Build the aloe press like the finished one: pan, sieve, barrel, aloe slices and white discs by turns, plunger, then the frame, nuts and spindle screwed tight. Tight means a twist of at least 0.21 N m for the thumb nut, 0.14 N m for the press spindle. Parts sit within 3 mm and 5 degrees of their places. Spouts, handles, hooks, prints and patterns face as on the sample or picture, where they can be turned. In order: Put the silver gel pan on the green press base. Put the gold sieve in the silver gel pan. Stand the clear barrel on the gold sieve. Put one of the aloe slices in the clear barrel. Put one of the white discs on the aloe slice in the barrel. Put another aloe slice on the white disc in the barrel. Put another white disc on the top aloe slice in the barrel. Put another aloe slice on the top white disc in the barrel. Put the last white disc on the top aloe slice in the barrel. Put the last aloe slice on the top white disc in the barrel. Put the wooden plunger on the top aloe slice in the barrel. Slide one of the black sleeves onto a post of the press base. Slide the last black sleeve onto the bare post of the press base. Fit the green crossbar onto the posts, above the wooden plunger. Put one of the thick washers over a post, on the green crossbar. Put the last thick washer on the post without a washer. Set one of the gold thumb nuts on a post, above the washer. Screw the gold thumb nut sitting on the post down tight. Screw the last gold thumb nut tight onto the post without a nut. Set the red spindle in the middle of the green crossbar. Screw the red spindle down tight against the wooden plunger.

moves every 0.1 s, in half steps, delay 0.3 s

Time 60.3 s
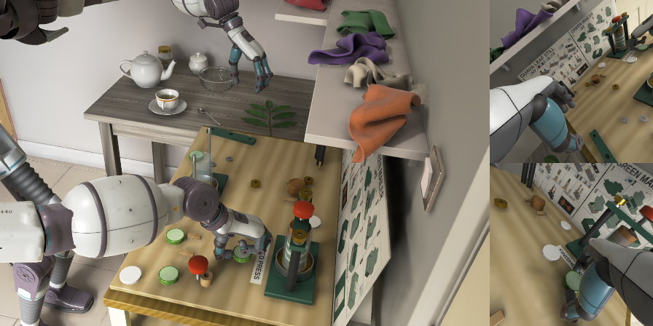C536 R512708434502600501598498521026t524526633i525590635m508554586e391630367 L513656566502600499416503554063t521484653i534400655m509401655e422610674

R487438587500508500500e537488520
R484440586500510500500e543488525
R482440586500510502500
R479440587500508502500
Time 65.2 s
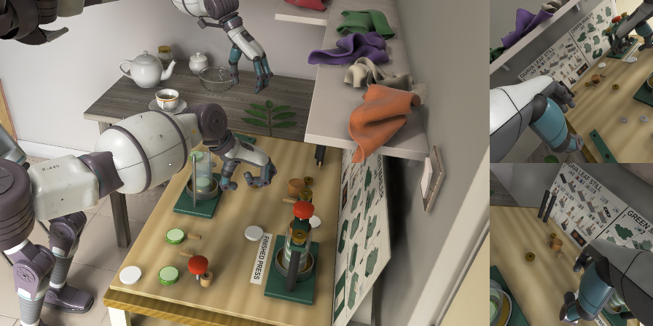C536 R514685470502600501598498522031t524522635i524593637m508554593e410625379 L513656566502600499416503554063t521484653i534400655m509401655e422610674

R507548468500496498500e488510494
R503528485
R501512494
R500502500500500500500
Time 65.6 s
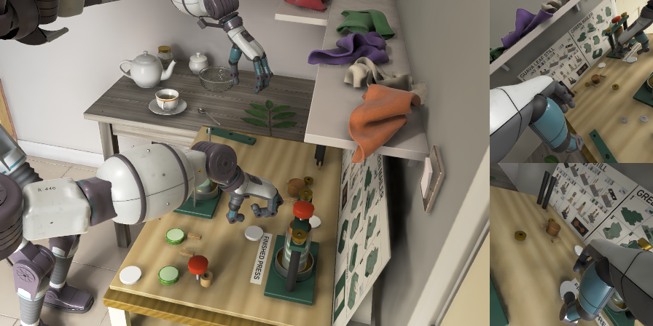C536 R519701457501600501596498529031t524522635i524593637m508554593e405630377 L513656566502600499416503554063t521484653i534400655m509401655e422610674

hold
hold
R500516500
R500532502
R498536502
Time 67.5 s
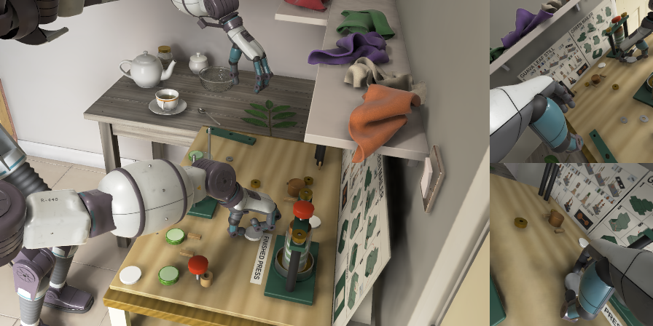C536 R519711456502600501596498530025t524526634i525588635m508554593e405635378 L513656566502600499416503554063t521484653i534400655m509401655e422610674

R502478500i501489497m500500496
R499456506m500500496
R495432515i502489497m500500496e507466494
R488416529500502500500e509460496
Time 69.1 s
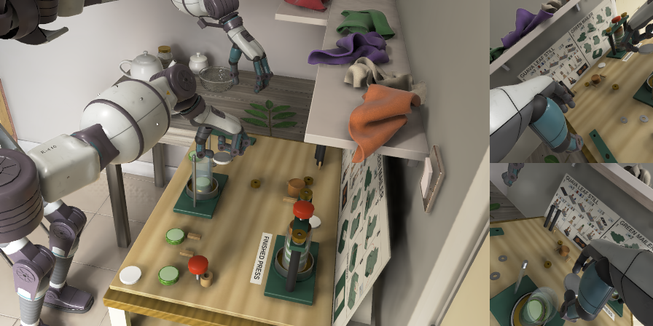C536 R495672487503600501599497510025t524526634i525588636m508556579e413622381 L513656566502600499416503554063t521484653i534400655m509401655e422610674

R489504505
hold
hold
hold
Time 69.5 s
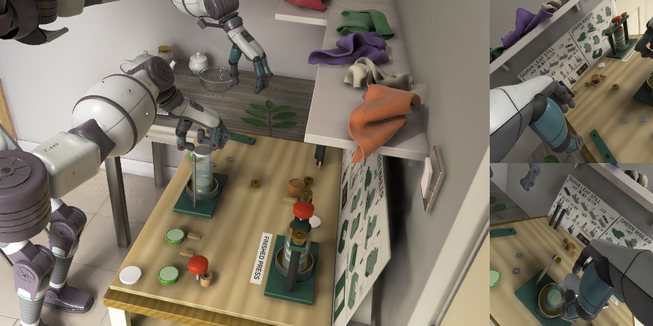C536 R483674494503600500600497505025t524526634i525588636m508556579e415624384 L513656566502600499416503554063t521484653i534400655m509401655e422610674

R500510500
R502518500
R502522500
R502516500
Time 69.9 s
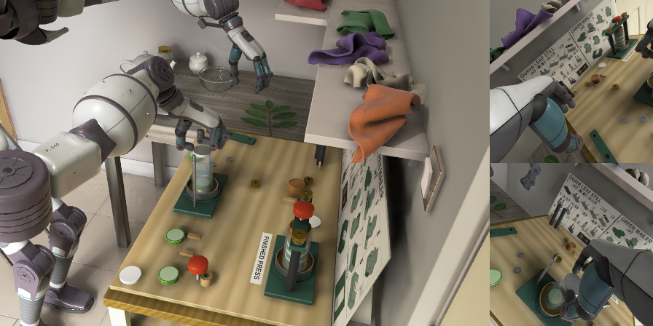C536 R483674494502600500600498505025t524526634i525588636m508556579e415624384 L513656566502600499416503554063t521484653i534400655m509401655e422610674

R500508500
hold
hold
Rt500504499i500494498
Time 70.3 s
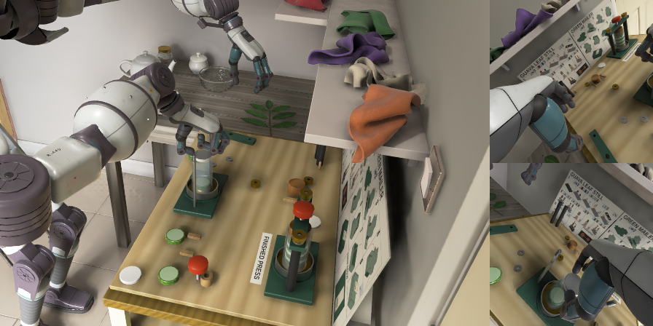C536 R483677494502600501600498505025t524526634i525588636m508556579e415627384 L513656566502600499416503554063t521484653i534400655m509401655e422610674

Rt499500500i500499500
Rt500499500i500501500
hold
Rt500498500i500502500
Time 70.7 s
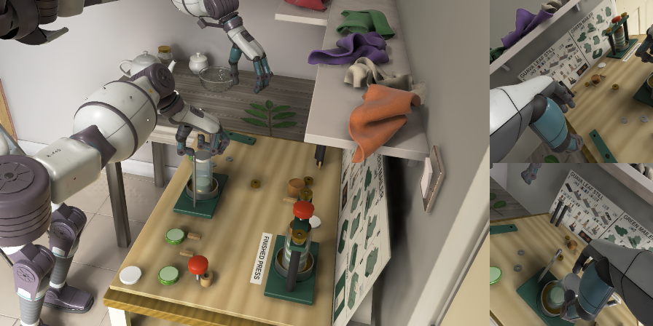C536 R483678494502600501600498505026t524526634i525588636m508556579e415627384 L513656566502600499416503554063t521484653i534400655m509401655e422610674

Rt499496502i499505500m500499506
Rt500497502i499505501m500500507
Rt500499500m500500507
Rm500500507
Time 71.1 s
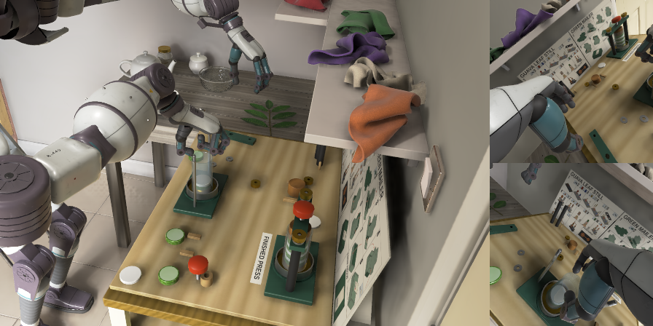C536 R483678494502600501600498505028t524524634i525589636m508556579e415627384 L513656566502600499416503554063t521484653i534400655m509401655e422610674

Rm500499506
R500494498500502500500m500499505
R499480494500504500500
R497464478500508500500
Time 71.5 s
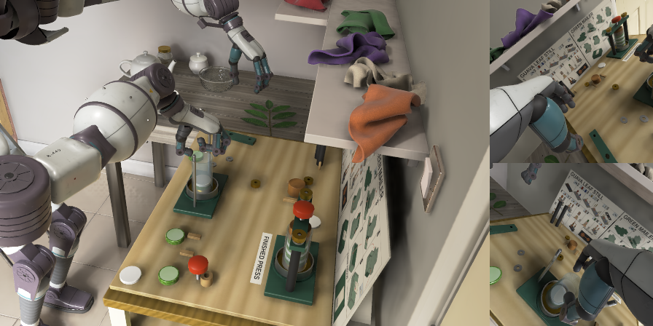C536 R483678494502600501600498505032t524522635i524593637m508555589e415627384 L513656566502600499416503554063t521484653i534400655m509401655e422610674

R492450455500516500500e483466477
R487452433498522500500e470466466
R482468422498522500500e458478460
R478498419500522500500e447494457
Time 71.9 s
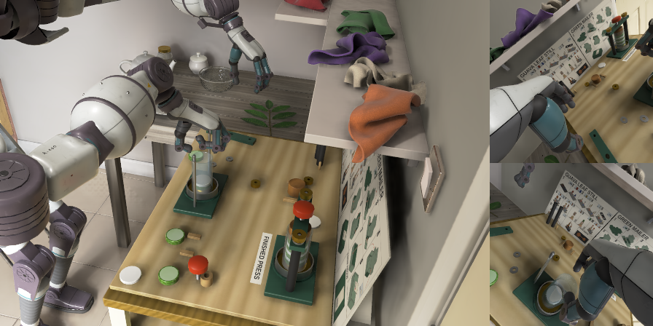C536 R483672491502600501600498500031t524522635i524594637m508554593e414625383 L514656566502600499416503554063t521484653i534400655m509401655e422610674

R475528417500524500500e441508456
R474552420498526500500e443518464
R474572428498526500500e447530473
R475582436498526500500e452536480
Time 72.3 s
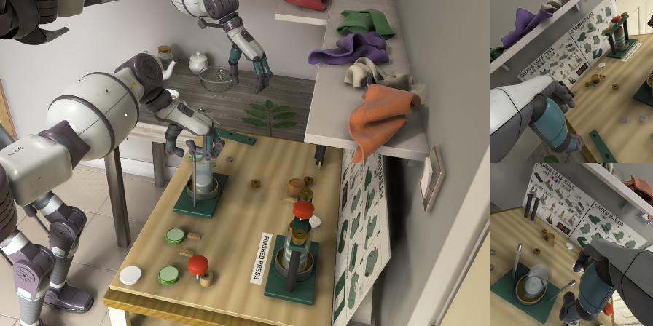C536 R479668474502600500598498483031t524522635i524594637m508554593e405620374 L513656566502600499416503554063t521484653i534400655m509401655e422610674

R477590442498528500500e458540485
R480588449500526500500e465538491
R482584455500524500500e470536494
R484572465498520500500e479532499
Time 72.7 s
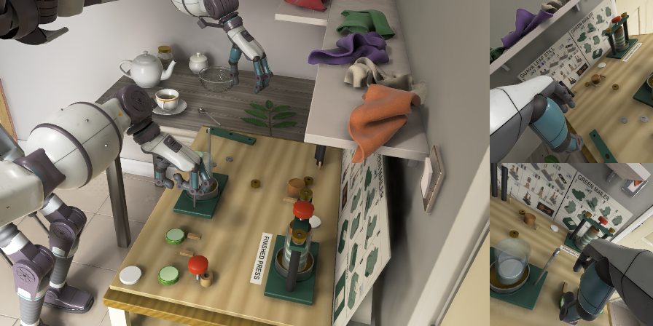C536 R473684458502600499593498463031t524522635i524594637m508554593e393626367 L513656566502600499416503554063t521484653i534400655m509401655e422610674

R488550476498516500500e488522501
R493530485
R497512495500504498500
hold
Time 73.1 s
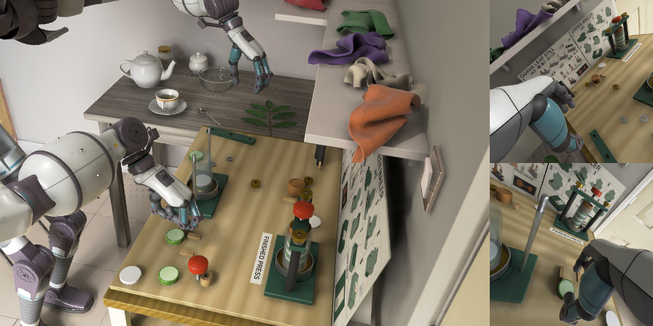C536 R469701449501600499586498448031t524522635i524594637m508554593e386634366 L513656566502600499416503554063t521484653i534400655m509401655e422610674

R500500502500500500500
hold
R502506500
R502516502500498500500
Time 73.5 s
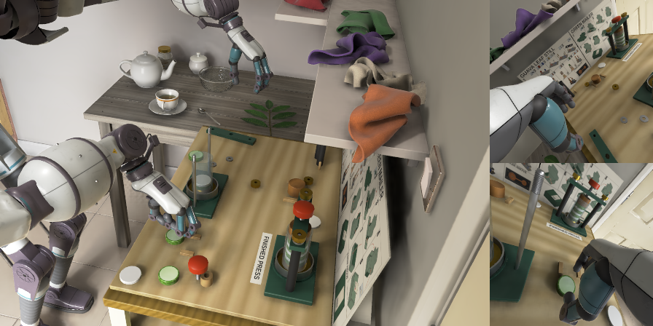C536 R468703448502600499584498446031t524522635i524594637m508554593e384636366 L513656566502600499416503554063t521484653i534400655m509401655e422610674

R502524502
R500526500
R500524500
R500520500
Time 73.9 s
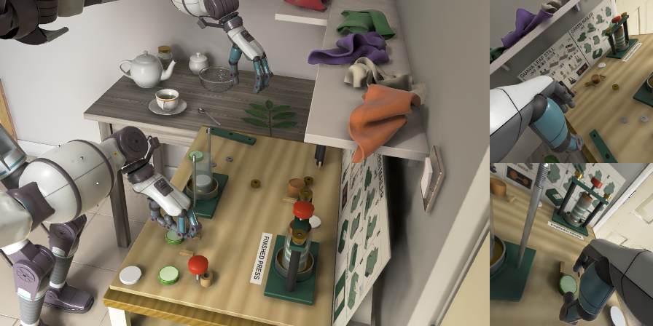C536 R469706448502600499584498446031t524522635i524594637m508554593e384636366 L513656566502600499416503554063t521484653i534400655m509401655e422610674

R500512500
hold
hold
hold
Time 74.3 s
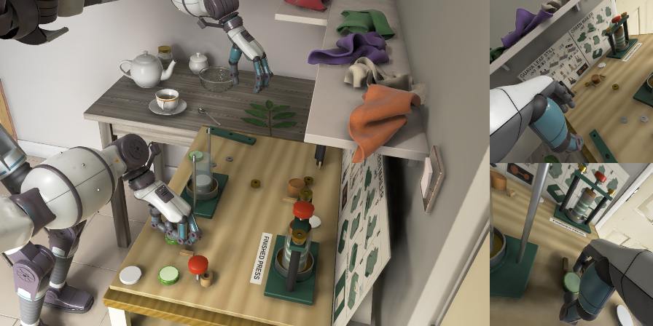C536 R469710448502600499584498446031t524522635i524594637m508554593e384639367 L513656566502600499416503554063t521484653i534400655m509401655e422610674

Rt500504498i500497498
Rt500505498i501495498
hold
Rt500499501i500501500
Rt500501501i500499500m500500498
Rm500499496
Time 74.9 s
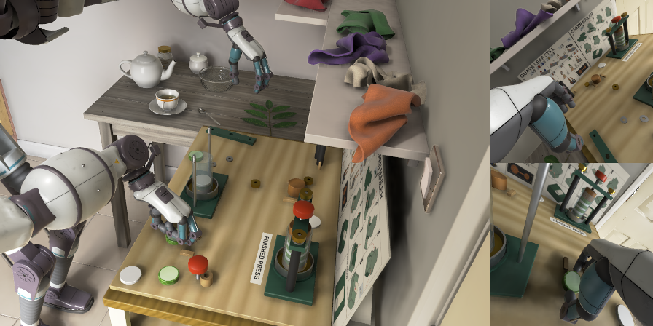C536 R469711448502600499584498446027t524525633i525591636m508554593e384639367 L513656566502600499416503554063t521484653i534400655m509401655e422610674

R500494500t500504499i500496499
R500480500m500500496e503486497
R499462504m500500496e507480496
R496446511t501503499e512478497
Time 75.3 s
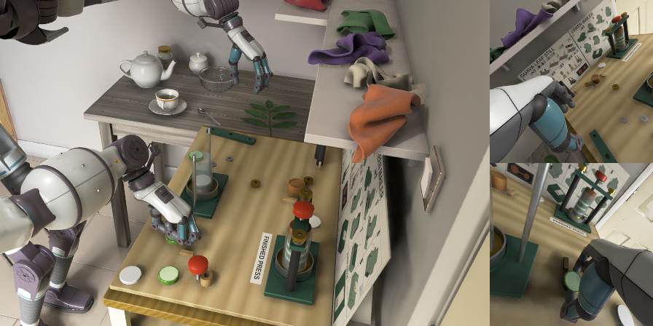C536 R469711448502600499584498446027t524525634i525591636m508554591e384639367 L513656566502600499416503554063t521484653i534400655m509401655e422610674

R492432520500498502500m500501497e516476500
R493416532500492502500i500497499e521470501
R492410539500488500500e526466504
R492410545500488500500e532464507
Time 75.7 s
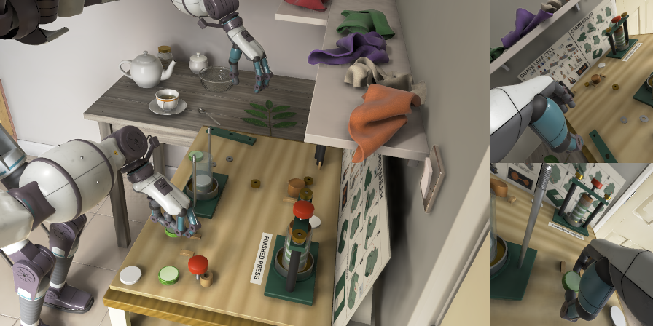C536 R468703449502600499584498446025t524527634i525590635m508553586e385636366 L513657566502600499416503554063t521484653i534400655m509401655e422610674

R493410549500486502500e538466512
R495412552498486502500e547464518
R501418557500486500500e553466527
R506424564500486500500
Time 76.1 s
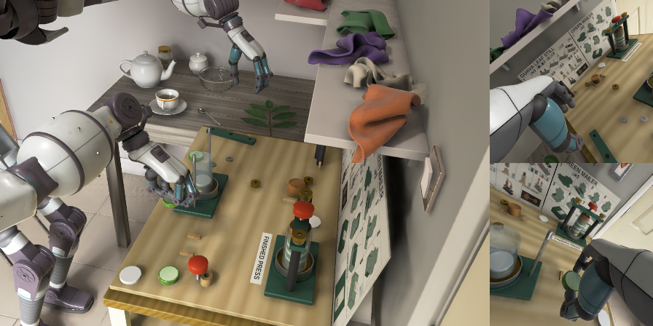C536 R467687456502600499588498452025t524527633i525589635m508555584e391629367 L513656566502600499416503554063t521484653i534400655m509401655e422610674

R511440569500488502500
R522462569500490502500
R531490567500488500500e558496548
R545516564500488500500e551504546
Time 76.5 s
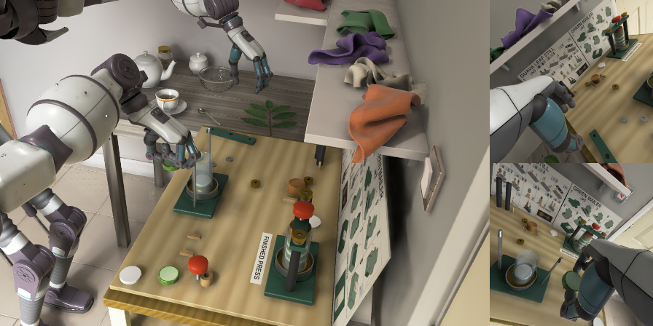C536 R466666470502600499593498462024t524527633i525589635m508555584e402622372 L513656566502600499416503554063t521484653i534400655m509401655e422610674

R549536555500488500500e540516542
R549552544502488500500e528526535
R544550531502490498500
R531540520502494498500
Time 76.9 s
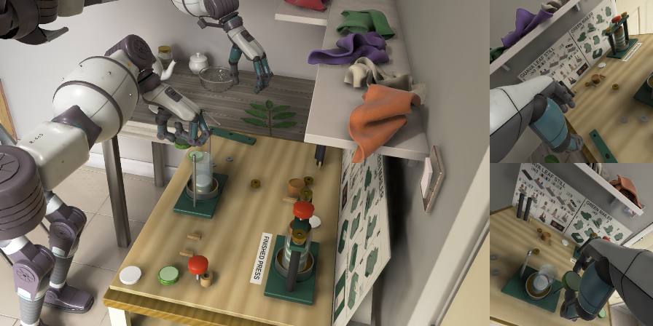C536 R473663485502600499596498470024t524527633i525589635m508555584e415621383 L513656566502600499416503554063t521484653i534400655m509401655e422610674

R519522510502496498500
hold
hold
Rt499503499i500497499m500500499
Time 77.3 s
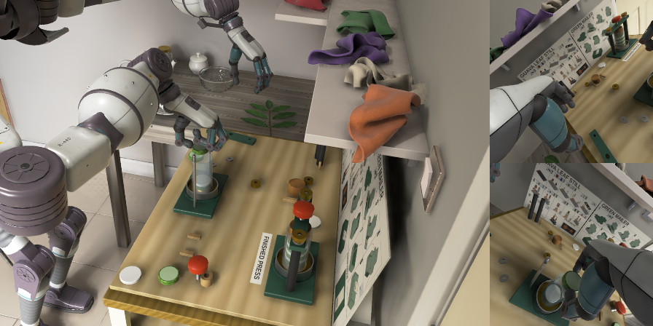C536 R482673492501600499597498477024t525527633i525589635m508555584e420626389 L514656566502600499416503554063t521484653i534400655m509401655e422610674

hold
R500506500
R498514498
R497518497
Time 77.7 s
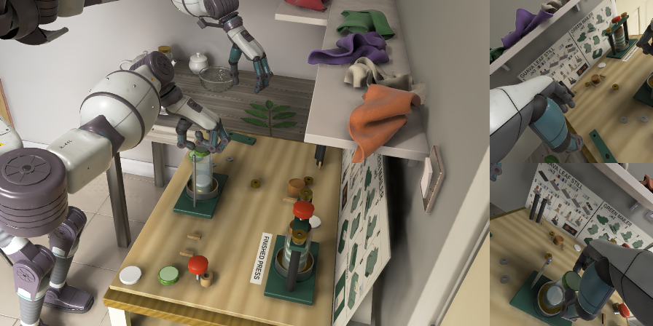C536 R483674493502600499598498478024t524528633i525588635m508555584e420626389 L513656566502600499416503554063t521484653i534400655m509401655e422610674

R498518498
R500514500
hold
R500500500
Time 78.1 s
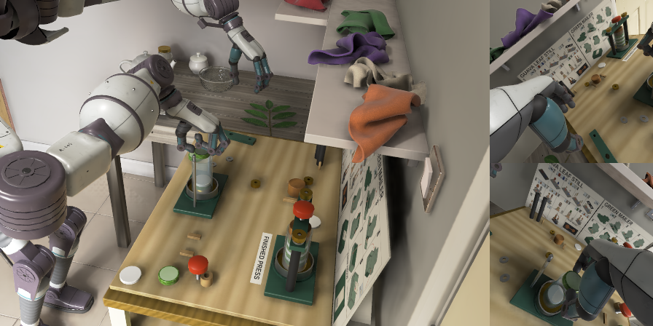C536 R483676492502600500598498478023t523528633i525588635m508555583e419628389 L513656566502600499416503554063t521484653i534400655m509401655e422610674

hold
hold
R500500500t500501500i500499500
Rt500499500i500500501
Ri500501500
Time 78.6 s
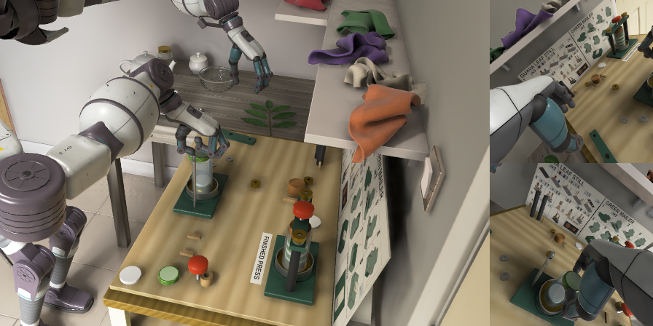C536 R483678492502600500598498478023t523528633i525588635m508555583e419629389 L513656566502600499416503554063t521484653i534400655m509401655e422610674

Rt500499500
Rt500499500i500501499
Rt500498500i500502500
Rt500496502i499504502
Rm500500501
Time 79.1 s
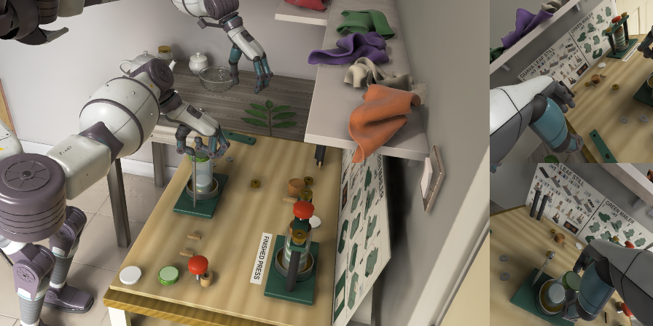C536 R483678492502600500598498478024t523527633i525589635m508555583e419629389 L513656566502600499416503554063t521484653i534400655m509401655e422610674

Rm500500505
Rm500500507
R500494500m500500507
R502484500500502500500
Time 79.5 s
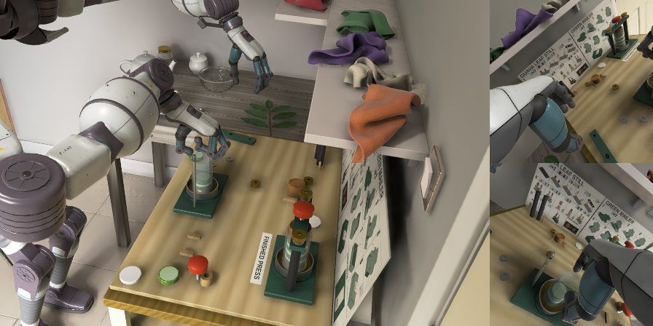C536 R483678492502600500598498478030t523524634i524593636m508555583e419629389 L513656566502600499416503554063t521484653i534400655m509401655e422610674

R516480496500504500500m500500503e507486505
R535482490500508500500e512482508
R560486482500514502500e515486513
R583492475500518500500e518492518
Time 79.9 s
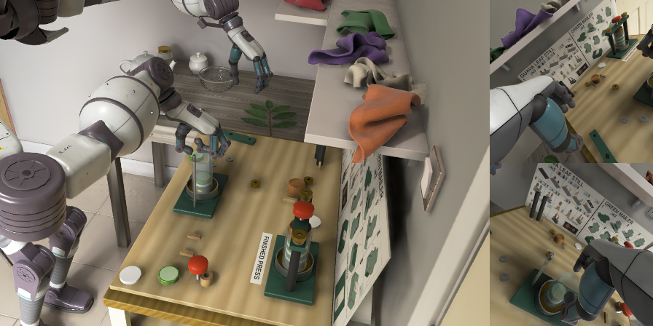C536 R483676492502600500597498478031t524523635i524593637m508554591e419628389 L513656566502600499416503554063t521484653i534400655m509401655e422610674

R596500470500518500500e521494522
R600512469500520500500e525500529
R600520469500520498500e524506532
R596528470500520498500e524510534
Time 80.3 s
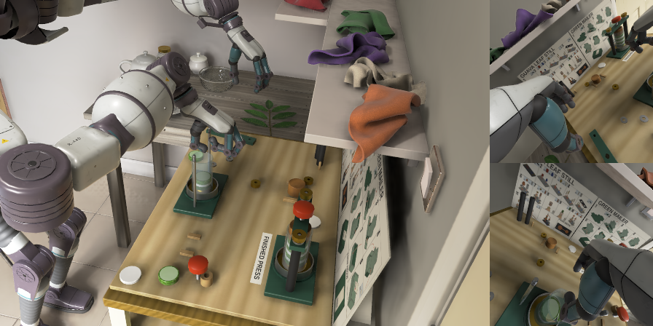C536 R495673489502600500595498469031t524523635i524593637m508554593e422625392 L513656566502600499416503554063t521484653i534400655m509401655e422610674

R591538469500520498500e525514537
R592544471499522496500e526516541
R590546472499522496500e525516546
R588552472500520498500e526520550
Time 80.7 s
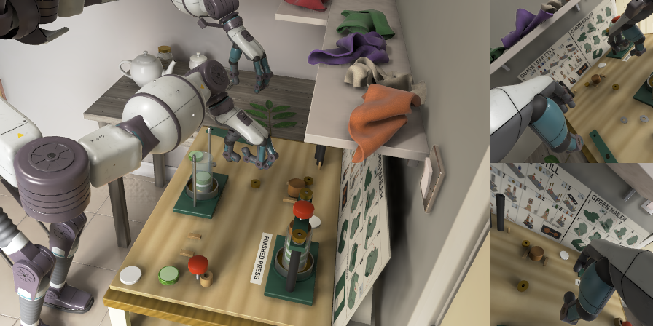C536 R517677482500600500589499455031t524523635i524593637m508554593e428626399 L513656566502600499416503554063t521484653i534400655m509401655e422610674

R586552472500520498500e526520554
R584558473499520496500e528522559
R580556474499520496500e526520562
R572556476499518496500e525520566
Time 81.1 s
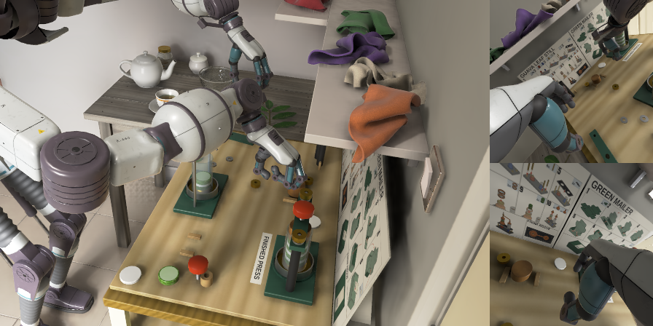C536 R534686477500600499582499443031t524523635i524593637m508554593e434629409 L513656566502600499416503554063t521484653i534400655m509401655e422610674

R559548479499516496500e521516559
R544534484499512496500
R524522490
hold
